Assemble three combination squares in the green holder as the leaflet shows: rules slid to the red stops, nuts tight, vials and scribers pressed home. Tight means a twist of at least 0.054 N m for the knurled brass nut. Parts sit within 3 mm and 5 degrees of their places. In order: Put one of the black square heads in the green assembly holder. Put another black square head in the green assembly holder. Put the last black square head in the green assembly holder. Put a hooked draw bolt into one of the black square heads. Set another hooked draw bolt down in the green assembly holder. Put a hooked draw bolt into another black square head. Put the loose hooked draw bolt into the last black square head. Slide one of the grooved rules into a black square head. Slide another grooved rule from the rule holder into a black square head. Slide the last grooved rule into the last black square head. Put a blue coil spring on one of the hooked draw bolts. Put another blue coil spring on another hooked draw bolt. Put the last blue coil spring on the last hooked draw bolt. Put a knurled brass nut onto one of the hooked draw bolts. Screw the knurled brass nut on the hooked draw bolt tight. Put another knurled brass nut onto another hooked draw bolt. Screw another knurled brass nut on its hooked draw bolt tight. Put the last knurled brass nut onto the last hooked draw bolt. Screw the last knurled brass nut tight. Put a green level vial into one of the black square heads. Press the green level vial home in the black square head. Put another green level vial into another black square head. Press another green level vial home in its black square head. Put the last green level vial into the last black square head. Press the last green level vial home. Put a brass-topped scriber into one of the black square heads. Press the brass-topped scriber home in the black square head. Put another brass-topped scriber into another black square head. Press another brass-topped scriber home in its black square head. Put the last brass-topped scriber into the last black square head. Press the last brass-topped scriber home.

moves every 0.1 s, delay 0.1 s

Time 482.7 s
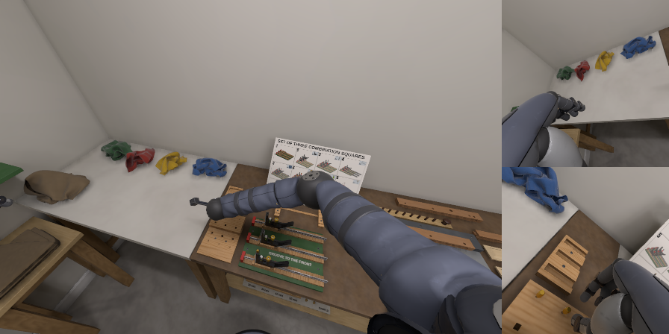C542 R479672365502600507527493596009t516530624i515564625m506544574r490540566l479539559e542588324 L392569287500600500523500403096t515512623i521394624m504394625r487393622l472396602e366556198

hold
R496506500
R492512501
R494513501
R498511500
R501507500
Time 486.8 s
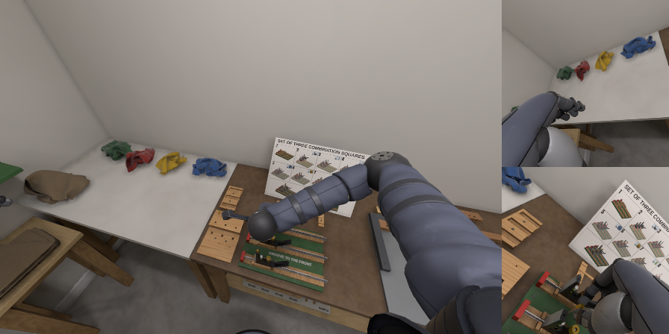C542 R513650338503600505527494596000t515538624i516557625m506544567r490542559l479540554e578575326 L392569287500600500523500403096t515512623i521394624m504394625r487393622l472396602e366556198

hold
R499499500
hold
hold
hold
R500500500501500499500
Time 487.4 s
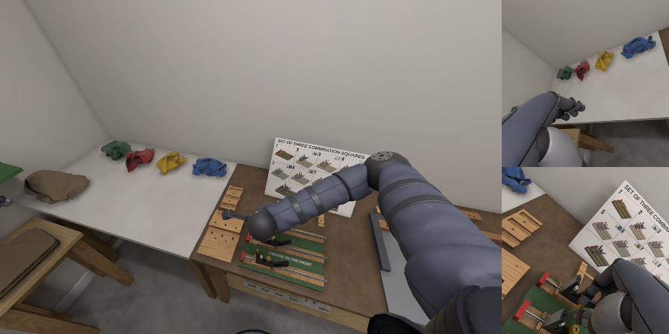C542 R513650337503600505527494596000t515538624i516557625m506544567r490542559l479540554e578574326 L392569287500600500523500403096t515512623i521394624m504394625r487393622l472396602e366556198

R500501499502500498500
R500502498
R499503499
R500503500
R501503500
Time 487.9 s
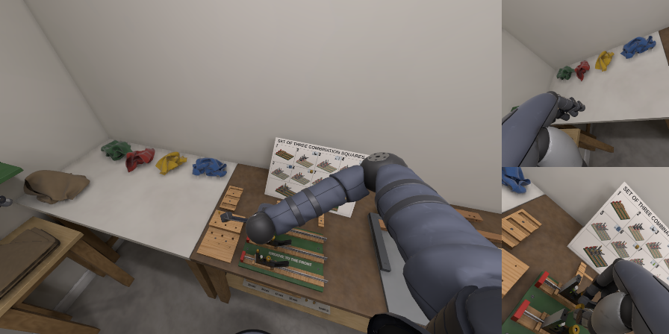C542 R513651337505600507527492596000t515538624i516557625m506544567r490542559l479540554e577575326 L392569287500600500524500403096t515512623i521394624m504394625r487393622l472396602e366556198

R501503500
R500503500e498498501
hold
hold
hold
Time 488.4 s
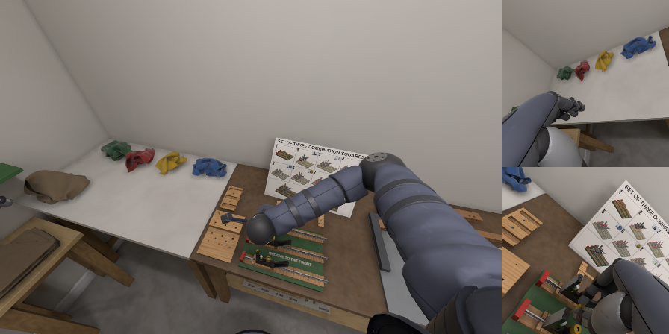C542 R513652337505600507527492596000t515538624i516557625m506544567r490542559l479540554e576575326 L392569287500600500524500403096t515512623i521394624m504394625r487393622l472396602e366556198

hold
hold
R500506500
R500512500
R500515499
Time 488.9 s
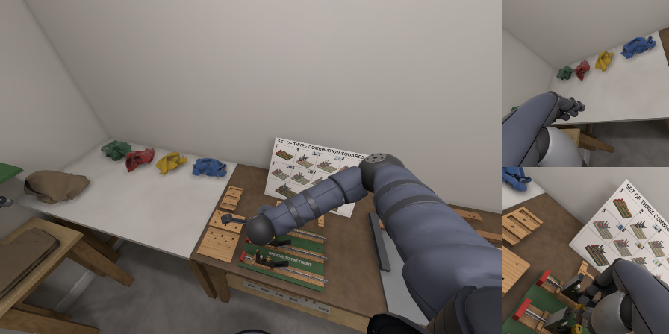C542 R513654337505600507527492596000t515538624i516557625m506544567r490542559l479540554e576576326 L392569287500600500524500403096t515512623i521394624m504394625r487393622l472396602e366556198

R500514499
R500511500
R500506500
R500502500
hold
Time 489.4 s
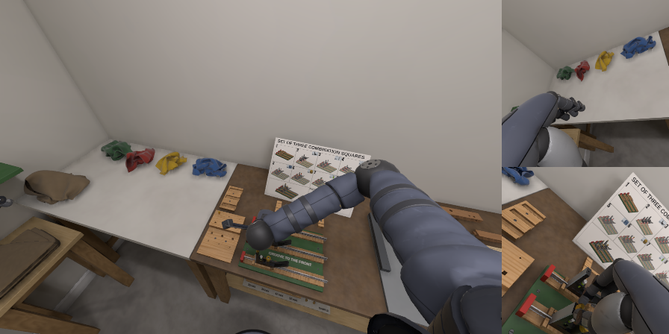C542 R513660337505600507527492596000t515538624i516557625m506544567r490542559l479540554e575580325 L392569287500600500524500403096t515512623i521394624m504394625r487393622l472396602e366556198

hold
Rt500505499i501495499
Rt500502500i500498500
Rt500499500i500501500
Rt500498500i499502500
Rt500497499i499503499
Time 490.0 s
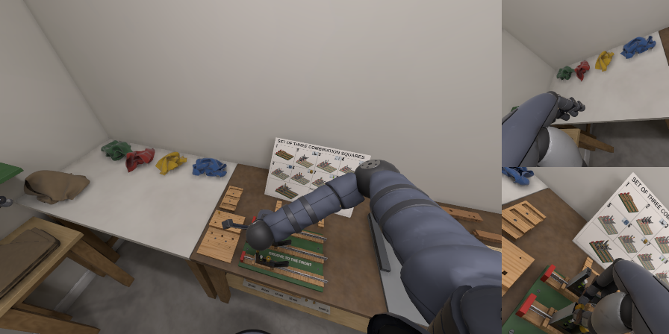C542 R513660337505600507527492596000t515537625i516558626m507544567r490542559l479540554e575580325 L392569287500600500524500403096t515512623i521394624m504394625r487393622l472396602e366556198

Rt500496500i499505500
Rt500494500m500500502r500500502l500500502
Rm500501504l500499504
hold
Rm500501503r500500502l500499504
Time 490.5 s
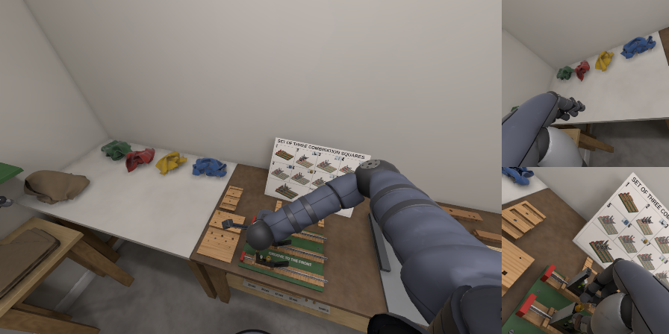C542 R513660337505600507527492596008t515531625i515563626m507544568r490542561l479540555e575580325 L392569287500600500523500403096t515512623i521394624m504394625r487393622l472396602e366556198

R500499500m500500502l500500502
R500492500r499500502
R500486498m500500502r499500502l501500501
R498489492500500502500e501493502
R497496488499500503500m500500501
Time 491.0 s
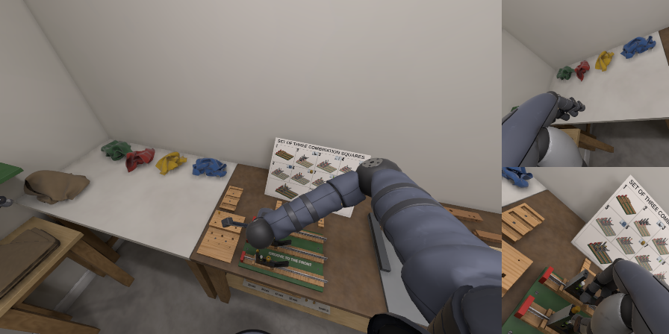C542 R513657337505600507527492596009t515530625i515564626m507545572r490542564l478539559e576579325 L392569287500600500524500403096t515512623i521394624m504394625r487393622l472396602e366556197

R497503490m499499501r500499501
R499507495500500501500
R500507498
R500506499r500499501
R500509498
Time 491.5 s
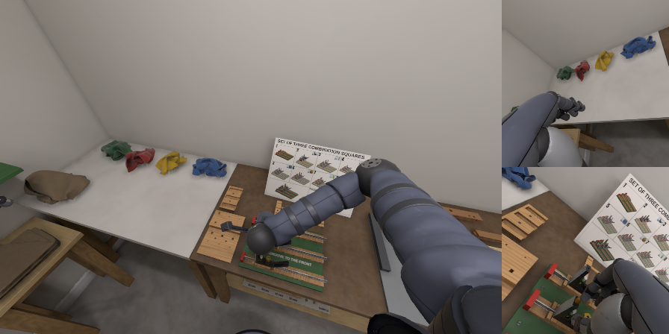C542 R511657333502600507527493596009t515530625i515563625m506544574r490541565l479539560e575579325 L392569287500600500523500403096t515512623i521394624m504394625r487393622l472396602e366556198

R500511498i500501500
R500512498
R500514498
hold
R501514498
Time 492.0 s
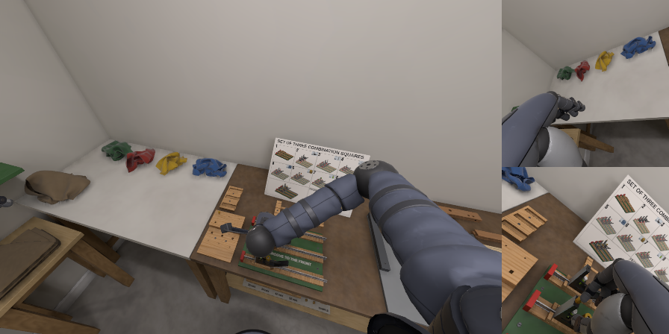C542 R511658334501600509528491596009t515530625i515563625m506544574r490540566l479539560e574581326 L392569287500600500524500403096t515512623i521394624m504394625r487393622l472396602e366556198

hold
R501514498i500501501
R500512499
R496500502
R490489507
R476492521e482492506
R464502530e469496507
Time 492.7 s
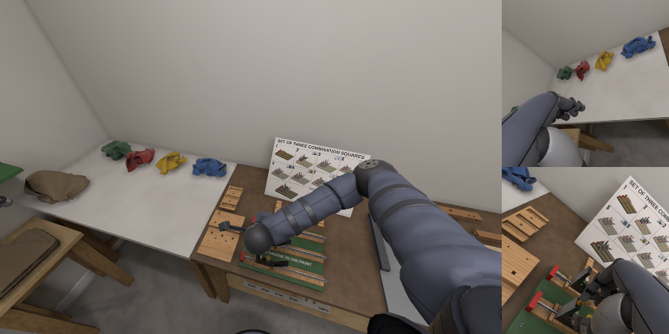C542 R509656334502600507527493596009t515530625i515564626m506544574r490540566l479539560e573580325 L392569287500600500523500403096t515512623i521394624m504394625r487393622l472396602e366556198

R458510533e462505504
R457512533e461508501
R458514534e460508499
R459515534e458510496
R459516534e457511493
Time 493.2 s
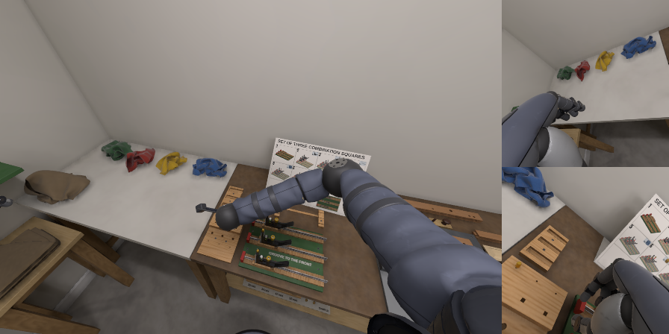C542 R488661352502600506528494596009t515530625i515564626m506544574r490540566l479539560e554581327 L392569287500600500524500403096t515512623i521394624m504394625r487393622l472396602e366556198

R460517533e455513489
R466520528e458515486
R473522521e464518483
R486515512e480515487
R496505504e494506495
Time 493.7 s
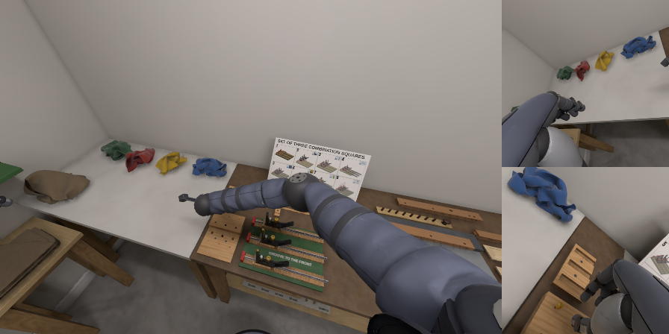C542 R469670368502600506528494596009t515530625i515564626m506544574r490540566l479539560e531589321 L392569287500600500524500403096t515512623i521394624m504394625r487393622l472396602e366556198

hold
hold
hold
hold
R496507500e495508494
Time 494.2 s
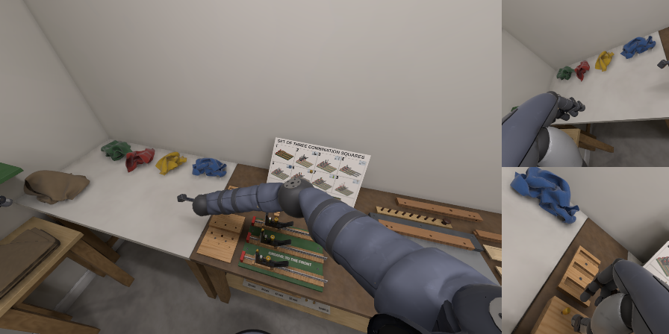C542 R467672369502600506527493596009t515530625i515564626m506544574r490540566l479539560e529590320 L392569287500600500524500403096t515512623i521394624m504394625r487393622l472396602e366556198

R494513501e490515488
R496515501e491515488
R499512500e495512491
R500507500
hold
